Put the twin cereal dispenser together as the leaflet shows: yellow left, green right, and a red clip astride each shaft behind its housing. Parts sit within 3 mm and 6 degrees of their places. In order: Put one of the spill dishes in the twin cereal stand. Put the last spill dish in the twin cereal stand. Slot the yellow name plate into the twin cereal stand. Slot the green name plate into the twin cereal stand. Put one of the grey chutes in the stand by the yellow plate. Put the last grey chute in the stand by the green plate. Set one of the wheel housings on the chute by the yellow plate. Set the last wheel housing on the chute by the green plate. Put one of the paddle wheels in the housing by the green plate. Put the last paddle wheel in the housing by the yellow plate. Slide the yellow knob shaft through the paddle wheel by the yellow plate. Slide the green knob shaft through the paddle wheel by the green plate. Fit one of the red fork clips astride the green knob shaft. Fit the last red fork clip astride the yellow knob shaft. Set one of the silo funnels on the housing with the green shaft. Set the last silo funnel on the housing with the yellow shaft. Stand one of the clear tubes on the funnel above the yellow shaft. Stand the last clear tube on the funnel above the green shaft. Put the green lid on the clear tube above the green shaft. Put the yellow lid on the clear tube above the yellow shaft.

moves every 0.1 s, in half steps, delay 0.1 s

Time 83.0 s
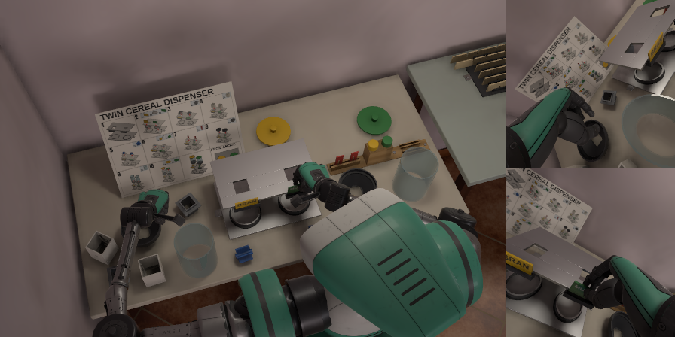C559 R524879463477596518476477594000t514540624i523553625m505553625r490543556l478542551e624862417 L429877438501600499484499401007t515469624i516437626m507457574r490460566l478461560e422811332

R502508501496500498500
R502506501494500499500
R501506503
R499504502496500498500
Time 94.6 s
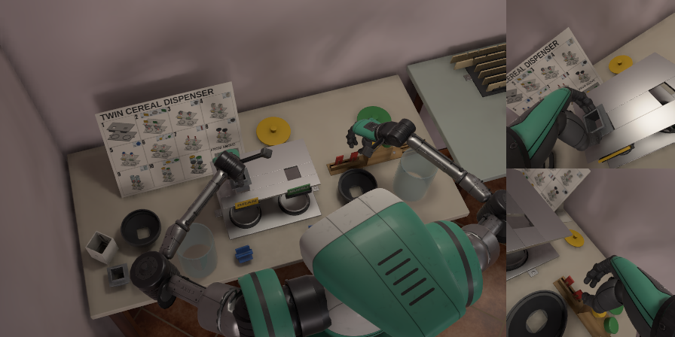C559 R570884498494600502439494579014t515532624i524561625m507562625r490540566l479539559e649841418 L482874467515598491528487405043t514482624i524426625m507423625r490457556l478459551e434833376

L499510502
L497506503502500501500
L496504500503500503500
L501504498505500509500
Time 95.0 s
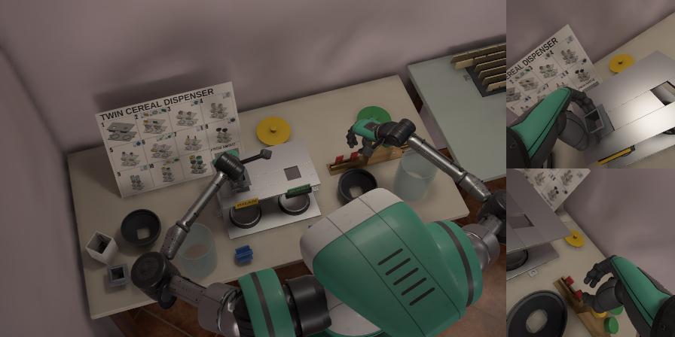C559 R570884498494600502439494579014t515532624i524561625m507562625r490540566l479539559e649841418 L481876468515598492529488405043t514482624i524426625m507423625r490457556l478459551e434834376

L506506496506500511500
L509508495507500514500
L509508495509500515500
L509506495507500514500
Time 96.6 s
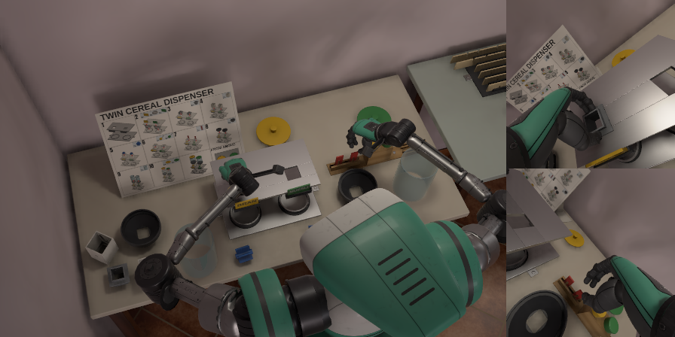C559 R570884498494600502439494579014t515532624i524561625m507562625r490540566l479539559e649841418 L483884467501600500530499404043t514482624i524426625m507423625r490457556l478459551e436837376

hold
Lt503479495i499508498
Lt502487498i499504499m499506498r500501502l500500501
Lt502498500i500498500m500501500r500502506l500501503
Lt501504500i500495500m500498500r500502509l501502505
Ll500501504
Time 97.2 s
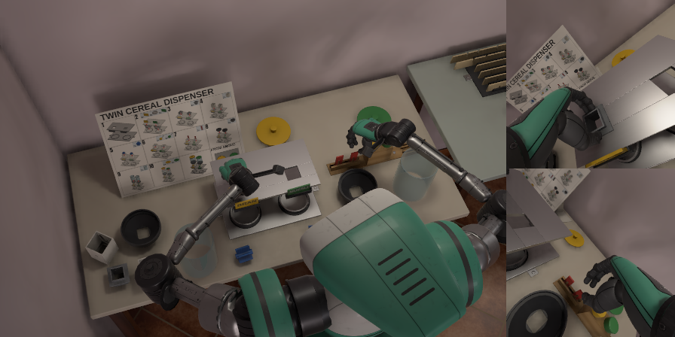C559 R570884498494600502439494579014t515532624i524561625m507562625r490540566l479539559e649841418 L483884467501600500530499404043t515482624i524425625m506422625r490459560l478459553e436837376

Lt500505500m500498500r500501505
Lt500502500r500500502l500500502
Lr500500501
L500500500l501500502
hold
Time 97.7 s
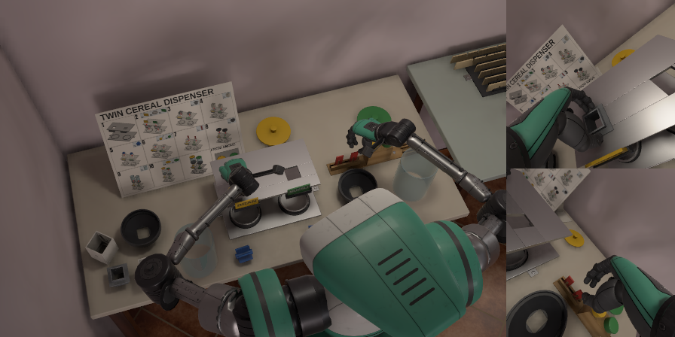C559 R570884498494600502439494579014t515532624i524561625m507562625r490540566l479539559e649841418 L483884467501600499530499404051t515486624i524421625m506420625r490460566l478460558e436837376

hold
Ll500501501
L500494500
L500482500
L498468499
L494460498e491480501
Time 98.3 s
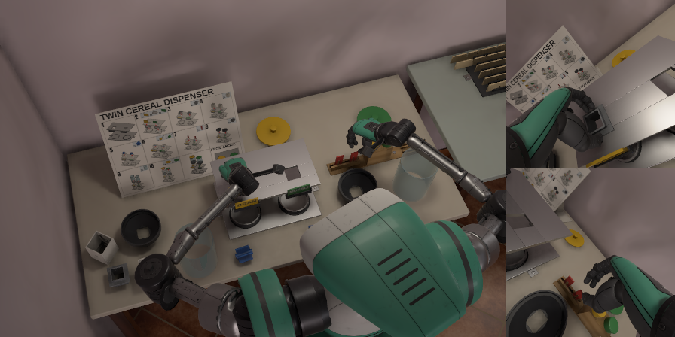C559 R570884498494600502439494579014t515532624i524561625m507562625r490540566l479539559e649841418 L483883467501600499530499404051t515486624i524421625m506420625r490460566l478461559e436837376

L482460490e483476488
L459466474e472474464
L437474460
L420484448500502500500
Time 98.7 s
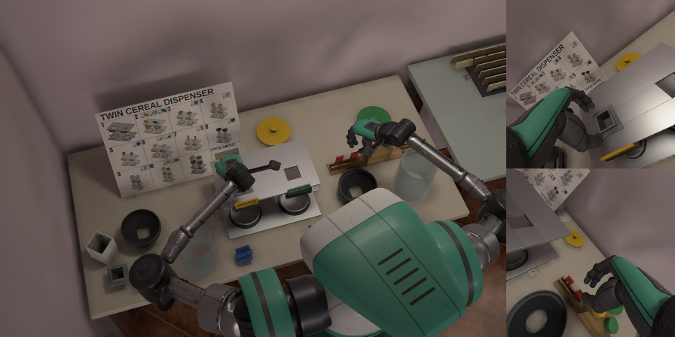C559 R570884498494600502439494579014t515532624i524561625m507562625r490540566l479539559e648841418 L479875464500600500530500405051t515486624i524421625m506420625r490460566l478461559e432832373

L410492442
L408496441
L410500440
L410506440500502500500
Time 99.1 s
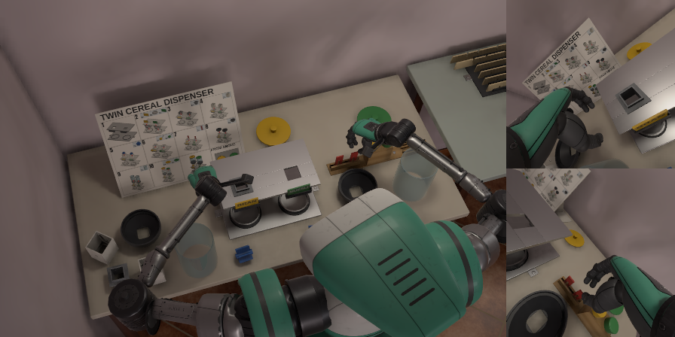C559 R570884498494600502439494579014t515532624i524561625m507562625r490540566l479539559e648841418 L460873453500600500529500404051t515486624i524421625m506420625r490460566l478461559e424825354

L409508439
L409512439
L410516440
L412522441
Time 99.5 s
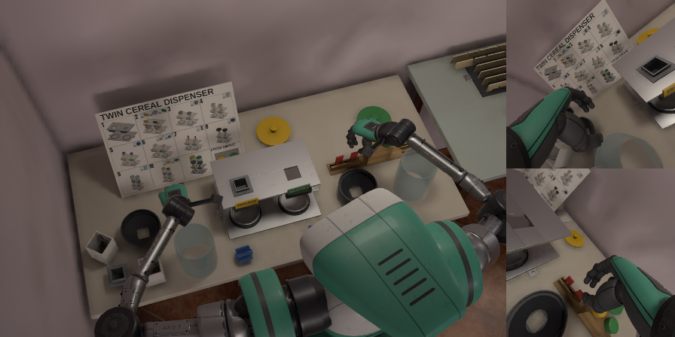C559 R570884498494600502439494579014t515532624i524561625m507562625r490540566l479539559e648841418 L441875440500600500528500404051t515486624i524421625m506420625r490460566l478461559e422814335

L412526442500502500500
L411528444
L413532443
L413536443e509482473
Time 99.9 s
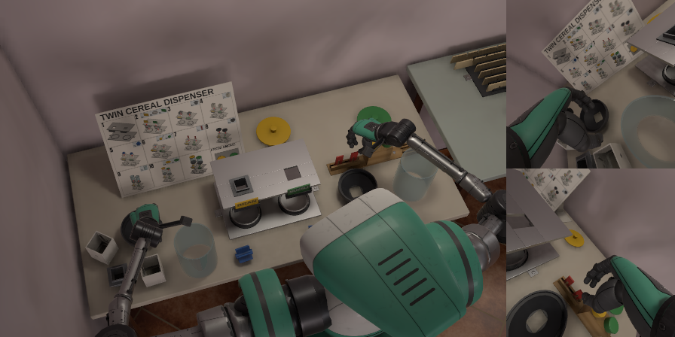C559 R570884498494600502439494579014t515532624i524561625m507562625r490540566l479539559e648841418 L422880427501600500527500404051t515486624i524421625m506420625r490460566l478461559e424804323

L415538444
L417540445499502502500
L423546447
L431550453
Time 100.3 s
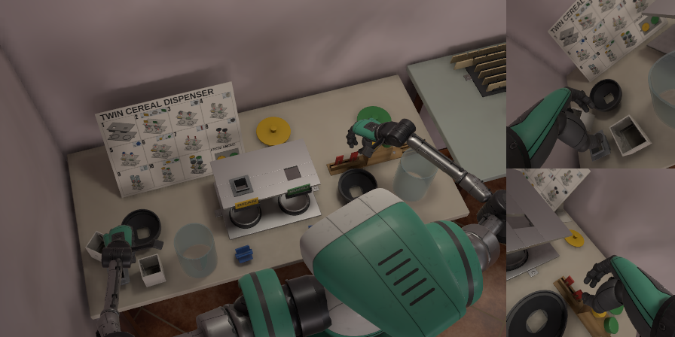C559 R570884498494600502439494579014t515532624i524561625m507562625r490540566l479539559e648841418 L404889415501600500527500404051t515486624i524421625m506420625r490460566l478461559e426801319

L448550465
L470546478
L487534490
L497518497
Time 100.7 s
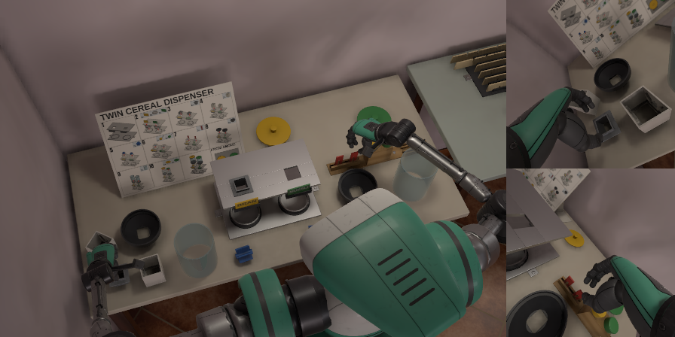C559 R570884498494600502439494579014t515532624i524561625m507562625r490540566l479539559e648841418 L392899408500600500526500404051t515486624i524421625m506420625r490460566l478461559e425803320

hold
hold
L500498500
L500500500
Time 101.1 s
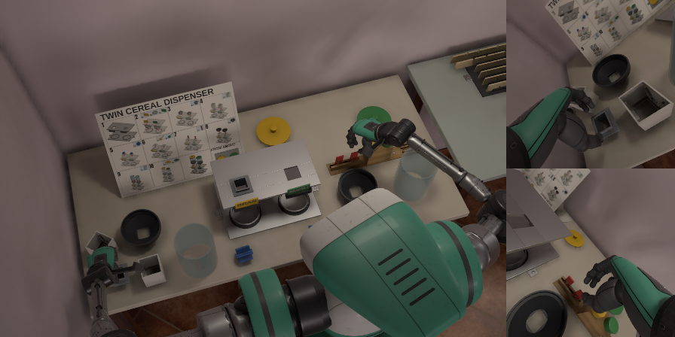C559 R570884498494600502439494579014t515532624i524561625m507562625r490540566l479539559e648841418 L392902407500600500526500404051t515486624i524421625m506420625r490460566l478461559e425804321

L500504500
L500510500500502500500
L502512501
L501510503500502500500
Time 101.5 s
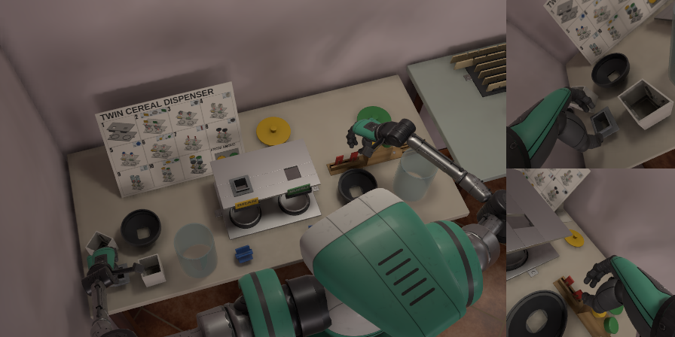C559 R570884498494600502439494579014t515532624i524561625m507562625r490540566l479539559e648841418 L392903407500600500526500403051t515486624i524421625m506420625r490460566l478461559e424805322

L502510501
L502510501
L500512500500502500500
L500512500
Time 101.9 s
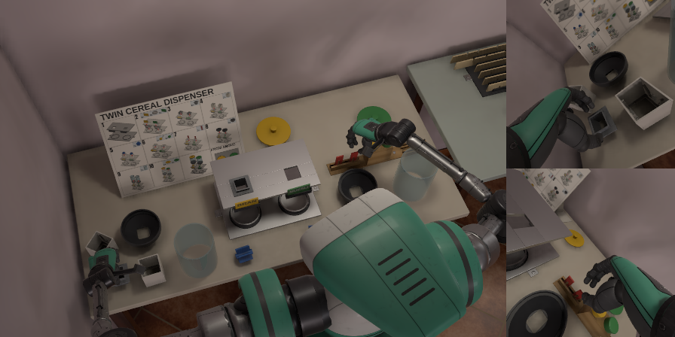C559 R570884498494600502439494579014t515532624i524561625m507562625r490540566l479539559e648841418 L392906408500600500525500403051t515486624i524421625m506420625r490460566l478461559e424806323

L500510500
L502510501
L502510501
L500512500
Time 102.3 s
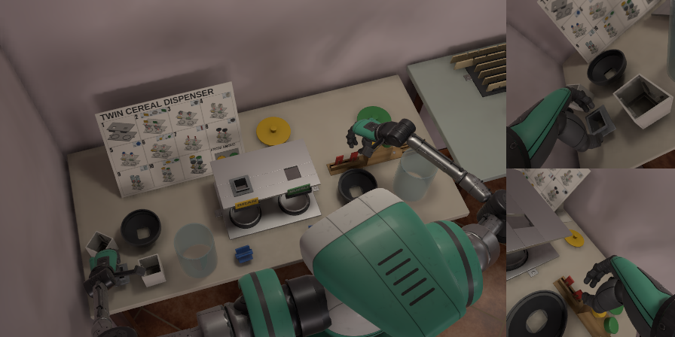C559 R570884498494600502439494579014t515532624i524561625m507562625r490540566l479539559e648841418 L392908408500600500524500403051t515486624i524421625m506420625r490460566l478461559e424808324

L498512499
L500510500
L500510500
L500508500
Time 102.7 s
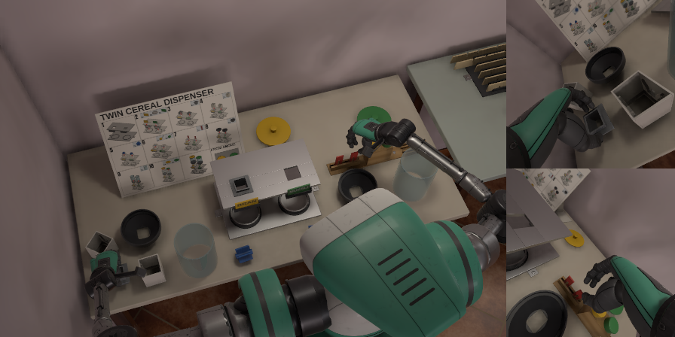C559 R570884498494600502439494579014t515532624i524561625m507562625r490540566l479539559e648841418 L392910408500600500524500403051t515486624i524421625m506420625r490460566l478461559e424809325

hold
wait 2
Lt500495500i500504500m500504500
Lt500490500i500510500m500510500
Lt500488500i500511500m500512500
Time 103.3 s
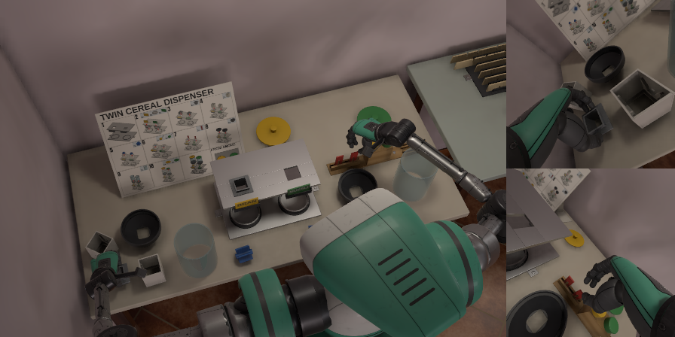C559 R570884498494600502439494579014t515532624i524561625m507562625r490540566l479539559e648841418 L392911408500600500524500403049t515485624i524421625m506421625r490460566l478461559e423809325

Lt501495499i500501500m500502499r500500499
Lt501486497i499503499m499505497r500500497l501499498
Lt502478495i499505499m499510496
Li499508498m500512496r500500497l501499497
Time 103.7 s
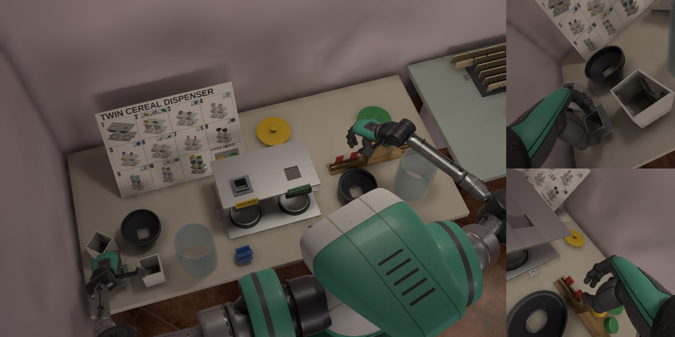C559 R570884498494600502439494579014t515532624i524561625m507562625r490540566l479539559e648841418 L392911408500600500524500403041t515481624i524427625m506423626r490460565l479461559e423809325

Lt501479495i499510498m500516496r500500497
Lt501478495r500500497l500500498
Lr500500497l500500498
Lr500500497l500500498
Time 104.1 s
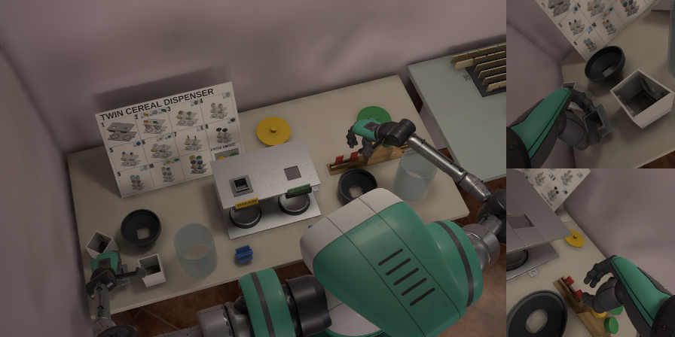C559 R570884498494600502439494579014t515532624i524561625m507562625r490540566l479539559e648841418 L392911408500600500524500403039t515480624i523429625m506423626r490460561l479460555e423809325

L500492500
L500474500r500499497l500499498
L506450502500502500500
L516428509500506500500
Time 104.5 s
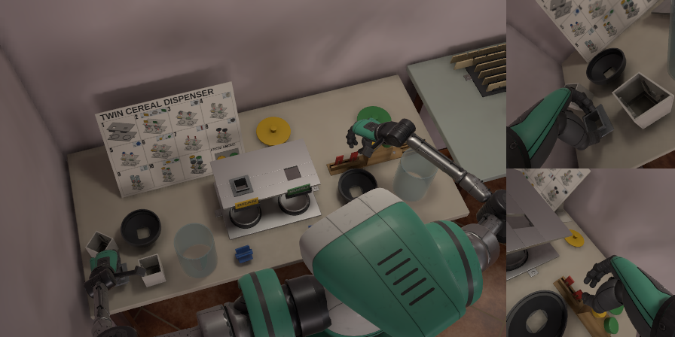C559 R570884498494600502439494579014t515532624i524561625m507562625r490540566l479539559e648841418 L392908408500600500524500403039t514480624i523429625m506423626r490459558l478459553e424808324

L530412517498510499500r500499499l500499498
L542406524499514497500
L552408531497516497500
L562414538497520497500r499499499
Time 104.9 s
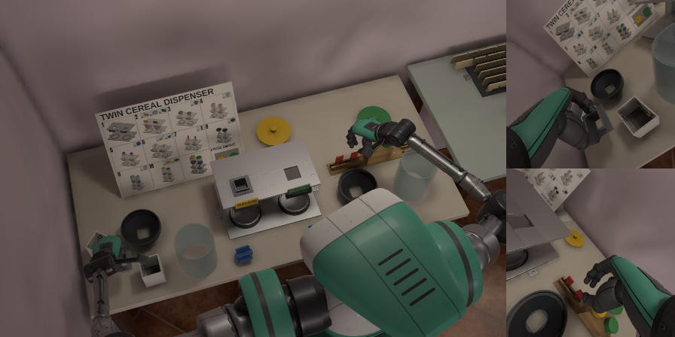C559 R570884498494600502439494579014t515532624i524561625m507562625r490540566l479539559e648841418 L399889412501600499516499401039t514480624i523429625m506423626r490458557l478458551e426801319

L569424543497524497500
L576436546497528497500
L585446550497530497500
L591458552498530495500
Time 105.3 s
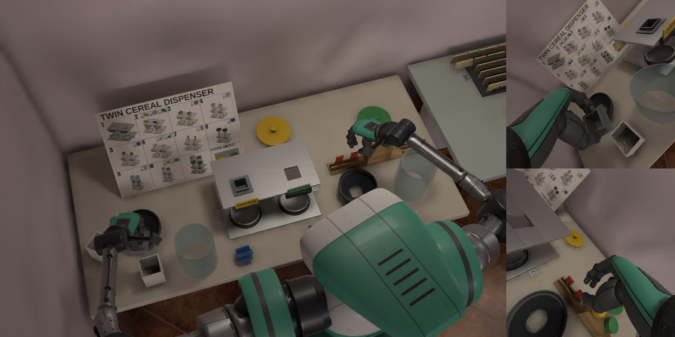C559 R570884498494600502439494579014t515532624i524561625m507562625r490540566l479539559e648841418 L415874421502600497497497400039t514480624i523429625m506423626r490457556l478458551e426800318

L593468553498530495500
L596478554497532497500
L598484555497534497500
L598490555497534497500
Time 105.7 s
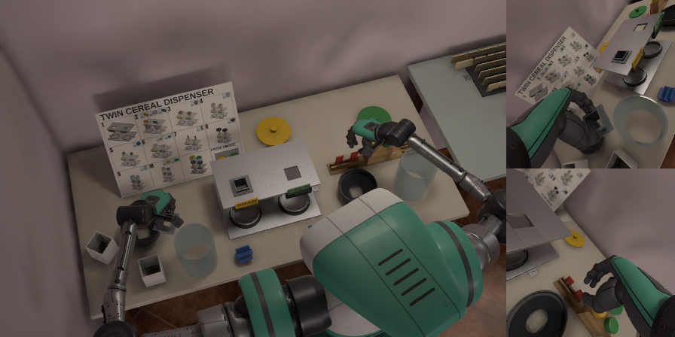C559 R570884498494600502439494579014t515532624i524561625m507562625r490540566l479539559e648841418 L435867432503600494474495404039t514480624i523429625m506423626r490457556l478458551e423807327

L599492553497534497500e495544578
L599494553496534498500e502544588
L599496553496534498500e509544595
L601500554496532498500e516542594
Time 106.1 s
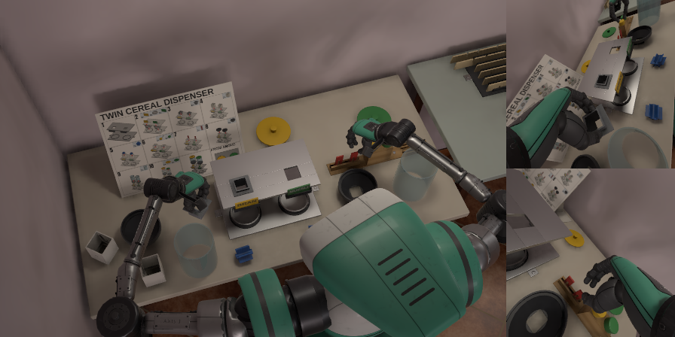C559 R570884498494600502439494579014t515532624i524561625m507562625r490540566l479539559e648841418 L456866443502600490450493414039t514480624i523429625m506423626r490457556l478458551e422817344

L601496554498532499500
L600496552498534499500
L600498552496534498500
L599498553497534501500
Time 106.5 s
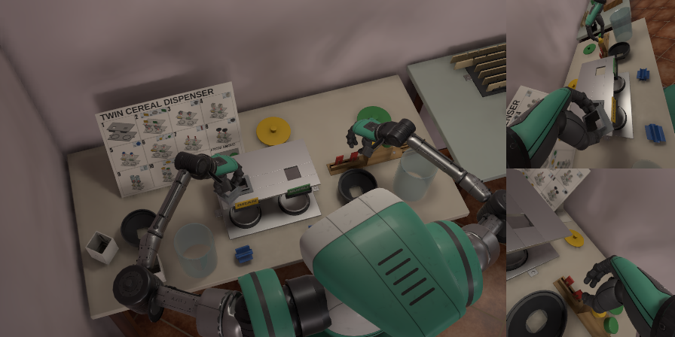C559 R570884498494600502439494579014t515532624i524561625m507562625r490540566l479539559e648841418 L478865455500599488430491429039t514480624i523429625m506423626r490457556l478458551e427825365

L602498552497534501500
L602498552497532501500e566502596
L600500552498532499500e573494592
L600502552498534499500
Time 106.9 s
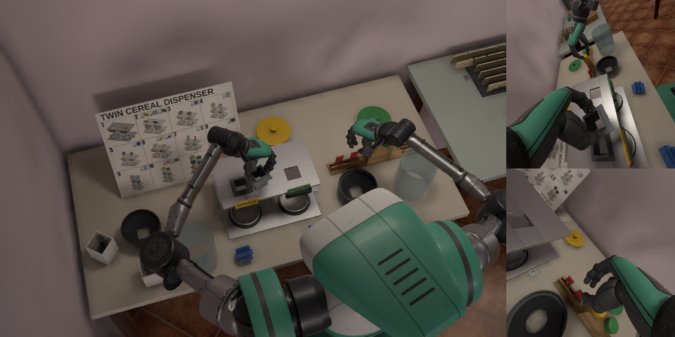C559 R570884498494600502439494579014t515532624i524561625m507562625r490540566l479539559e648841418 L499865466496599485415489449039t514480624i523429625m506423626r490457556l478458551e440828387

L597506548497532501500
L590514543499530502500
L572524535500524500500
L543532521501514498500
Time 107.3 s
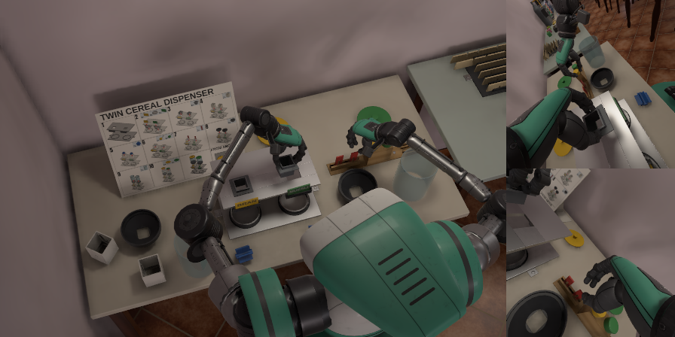C559 R570884498494600502439494579014t515532624i524561625m507562625r490540566l479539559e648841418 L519867476492598484405488470039t514480624i523429625m506423626r490457556l478458551e459827404

L518530510503506499500
L504516502
hold
hold
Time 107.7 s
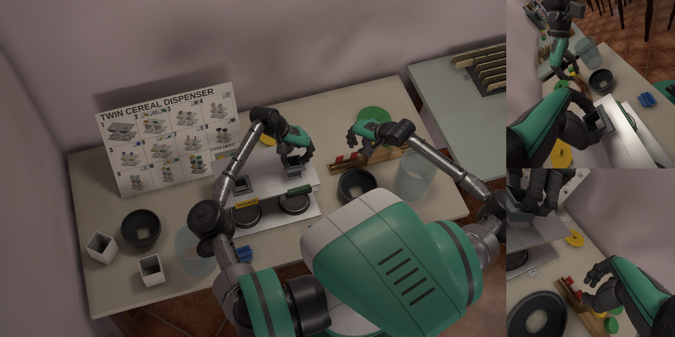C559 R570884498494600502439494579014t515532624i524561625m507562625r490540566l479539559e648841418 L523872478492599485404488475039t514480624i523429625m506423626r490457556l478458551e466828407

L500500500
L500502500
L500506500497500501500
L500510500
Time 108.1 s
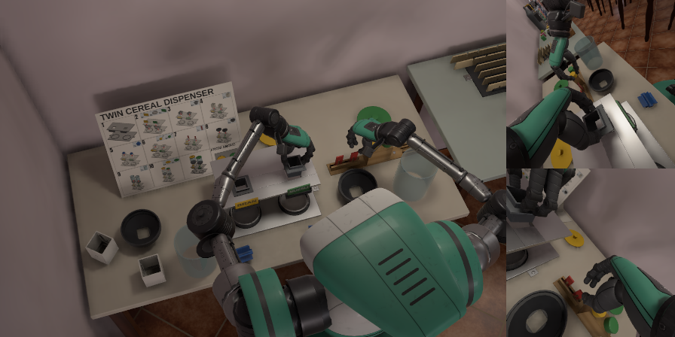C559 R570884498494600502439494579014t515532624i524561625m507562625r490540566l479539559e648841418 L523873478492599485404488474039t514480624i523429625m506423626r490457556l478458551e466828407

L501510498
L500510500500502500500
L501508503
L501508503
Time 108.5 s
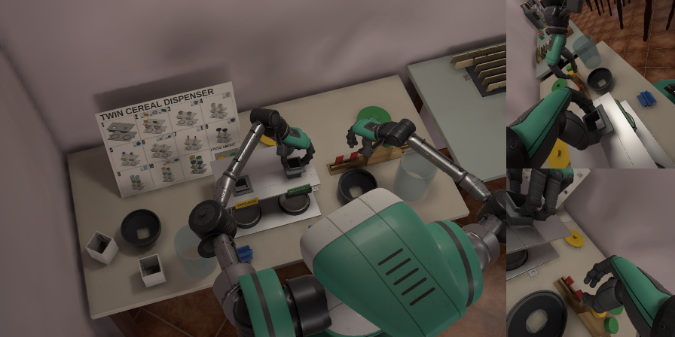C559 R570884498494600502439494579014t515532624i524561625m507562625r490540566l479539559e648841418 L523875478491598484404488475039t514480624i523429625m506423626r490457556l478458551e467829407

L500506500505500498500
L499504497509500495500
L496506494512500492500
L495508491515500491500
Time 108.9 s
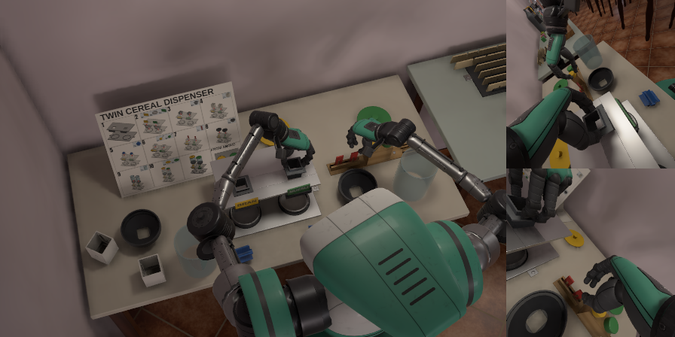C559 R570884498494600502439494579014t515532624i524561625m507562625r490540566l479539559e648841418 L523876478494599488404491475039t514480624i523429625m506423626r490457556l478458551e466830406

L493508491515500491500
L495508491514500493500
L496508494e480506485
L499510497e492500494
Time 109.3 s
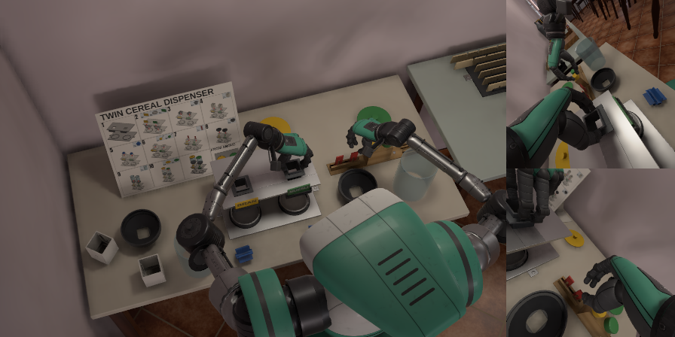C559 R570884498494600502439494579014t515532624i524561625m507562625r490540566l479539559e648841418 L522878477499600499403499474039t514480624i523429625m506423626r490457556l478458551e459835401

L501510498
L500512500
L500510500
L501510498
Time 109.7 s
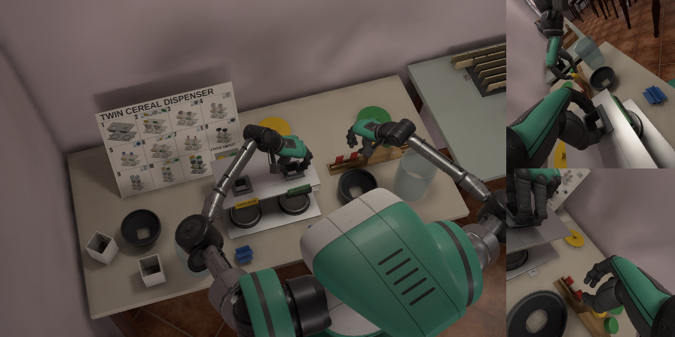C559 R570884498494600502439494579014t515532624i524561625m507562625r490540566l479539559e648841418 L522881477499600499403499474039t514480624i523429625m506423626r490457556l478458551e459835401

L501510498
L500512500
L500512500
hold
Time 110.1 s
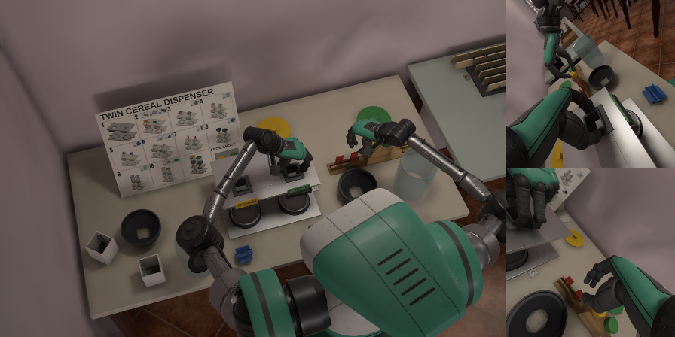C559 R570884498494600502439494579014t515532624i524561625m507562625r490540566l479539559e648841418 L522883477499600499403499474039t514480624i523429625m506423626r490457556l478458551e459836400

hold
Lt501481496i500507499m499513496
L500502500t500492499i500503500m500506499
Lt500501500i500499500m500499500
Lt500501500
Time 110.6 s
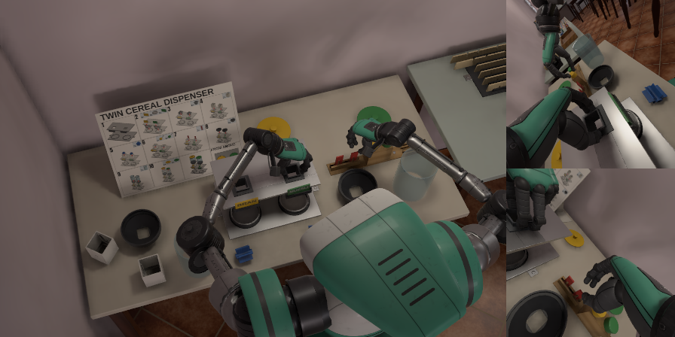C559 R570884498494600502439494579014t515532624i524561625m507562625r490540566l479539559e648841418 L522884477500600499403499474040t514481624i523429625m506423626r490457556l478458551e459837400

Lt500501500i500498500m500497500
Lt500502500i500497500m500497500
Lt500504500i500495500m500495500
Li500495500m500498500
Li500495500
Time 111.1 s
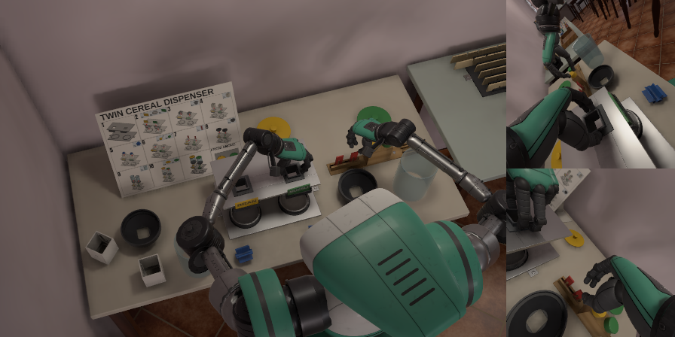C559 R570884498494600502439494579014t515532624i524561625m507562625r490540566l479539559e648841418 L522884477500600499403499474046t514484624i523427625m506420626r490457556l478458551e459837400

Li500495500
Lt501501500m500501500r500502502l500501501
Lt501500500i500499501r500502506l501502505
hold
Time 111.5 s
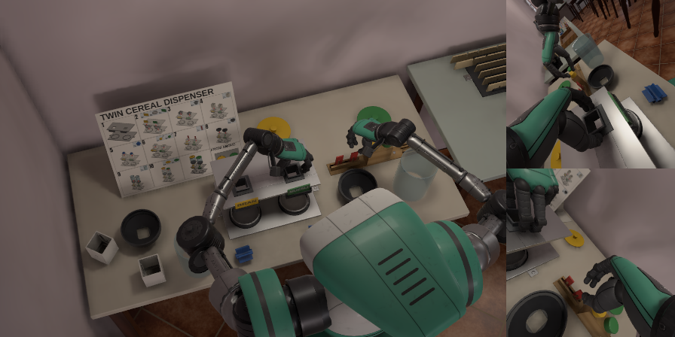C559 R570884498494600502439494579014t515532624i524561625m507562625r490540566l479539559e648841418 L522884477499600499403499474051t514486624i523421625m506419626r490458556l478458551e459837400

Lm500501499
L500498500r500500503l500501503
L500486500
L500472500r500500502l501501502
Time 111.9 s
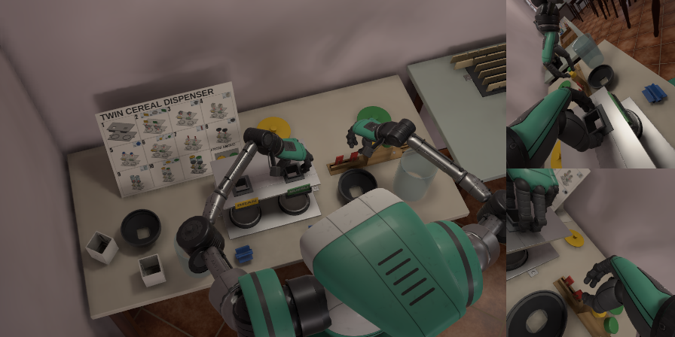C559 R570884498494600502439494579014t515532624i524561625m507562625r490540566l479539559e648841418 L522884477499600499403499474050t515486624i523421626m506420625r490459562l478460556e459837400

L496464498501498498500r500500502l501500502
L492460494501494498500r500500502
L479460489502484501500
L461464483502474501500t500502500i500498500m500499500
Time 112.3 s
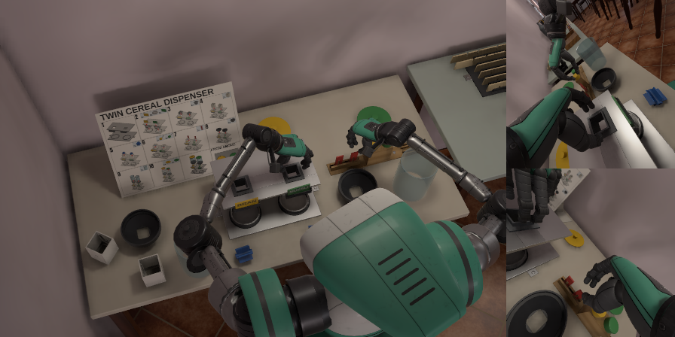C559 R570884498494600502439494579014t515532624i524561625m507562625r490540566l479539559e648841418 L521877476500600499404500473050t515486624i523421626m506420625r490460565l479461559e457835400

L446470479502468501500t500507500i500493500m500493500
L436476477500464500500t500512500i500488500m500489500e439488450
L428482476500462500500e439486444
L421484475502462501500e442488438
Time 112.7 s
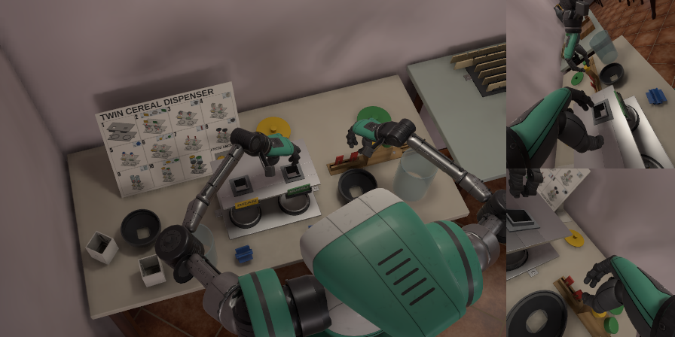C559 R570884498494600502439494579014t515532624i524561625m507562625r490540566l479539559e648841418 L511871472500600500412500452063t514492624i523414626m506414625r490460566l479461559e446833391

L418488473500462500500m500498500e447488436
L413490474500462500500
L406490475500462500500
L404494474500462500500
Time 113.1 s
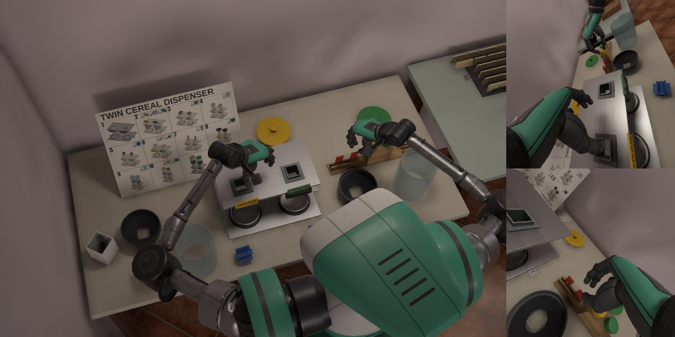C559 R570884498494600502439494579014t515532624i524561625m507562625r490540566l479539559e648841418 L493868467499600501430500429074t514498624i523409626m506409625r490460566l479461559e434830378

L403496473500462500500
L401496473500462500500
L402498471500462500500
L399500472500462500500
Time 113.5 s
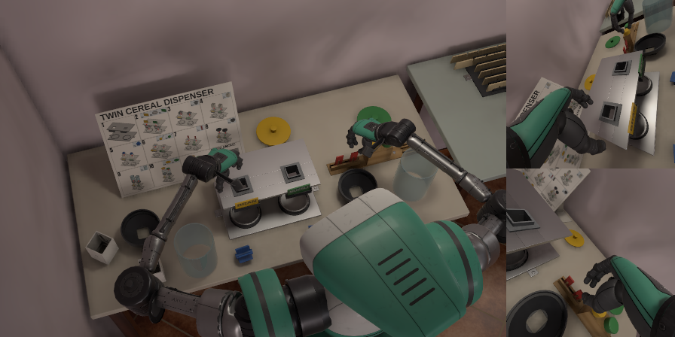C559 R570884498494600502439494579014t515532624i524561625m507562625r490540566l479539559e648841418 L472867461500600501453501412075t514498624i523409626m506409625r490460566l479461559e427826363

L399502472499462502500
L400502470499462502500
L402504471500462500500
L404508470500462500500
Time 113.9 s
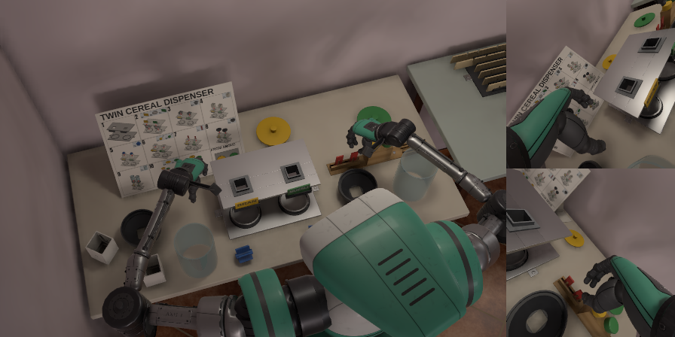C559 R570884498494600502439494579014t515532624i524561625m507562625r490540566l479539559e648841418 L450867455499600501480501402075t514498624i523409626m506409625r490460566l479461559e423821349

L404508470499462502500
L405510468499462502500
L408512467502462501500
L411514468502462501500
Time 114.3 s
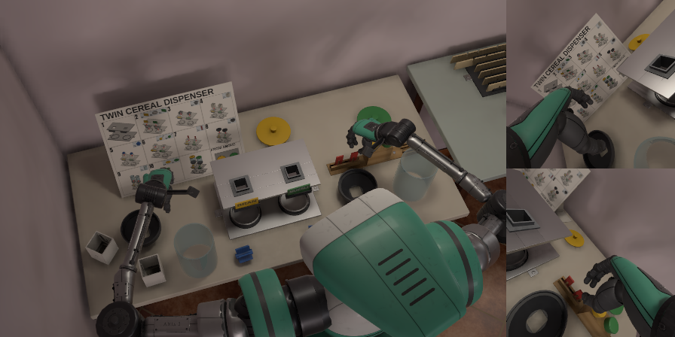C559 R570884498494600502439494579014t515532624i524561625m507562625r490540566l479539559e648841418 L430869449499600500508501400075t514498624i523409626m506409625r490460566l479461559e422816340

L413514469499462502500
L416516468499462502500
L420518468499462502500
L424520469499462502500
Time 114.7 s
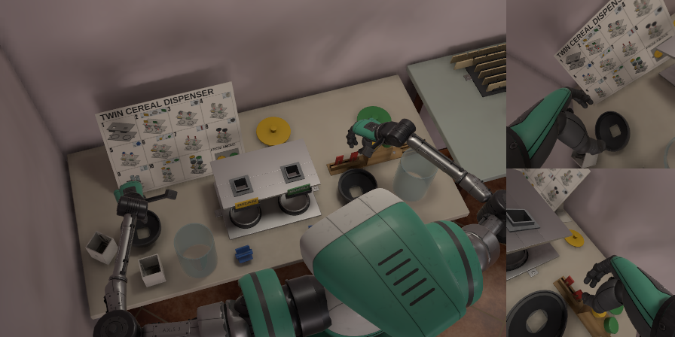C559 R570884498494600502439494579014t515532624i524561625m507562625r490540566l479539559e648841418 L411873442498600501536501407075t514498624i523409626m506409625r490460566l479461559e422813334

L426520470499462502500
L431522473500462500500
L437522475500462500500
L442522477500462500500
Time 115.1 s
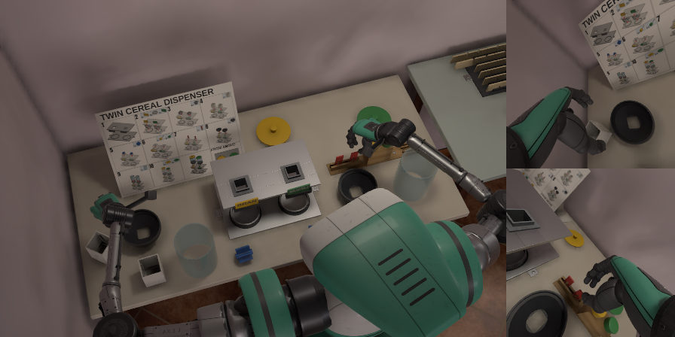C559 R570884498494600502439494579014t515532624i524561625m507562625r490540566l479539559e648841418 L395877436498600500561501421075t514498624i523409626m506409625r490460566l479461559e422813333

L447526477500462500500
L451530477500462500500
L458534482500464500500
L465538485500466500500
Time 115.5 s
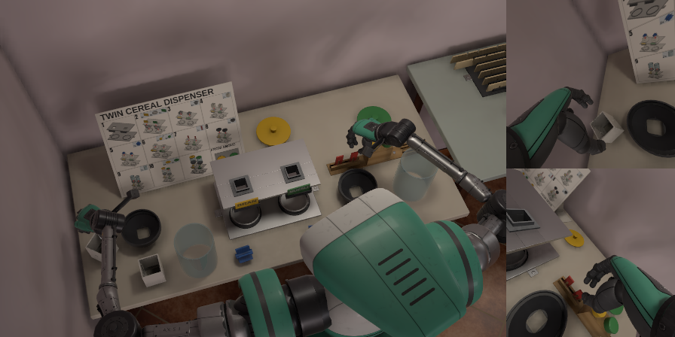C559 R570884498494600502439494579014t515532624i524561625m507562625r490540566l479539559e648841418 L383883431500600499581500441075t514498624i523409626m506409625r490460566l479461559e422815335

L476542490500476500500e500514520
L488540493500486500500
L496524498
L499512497499498502500
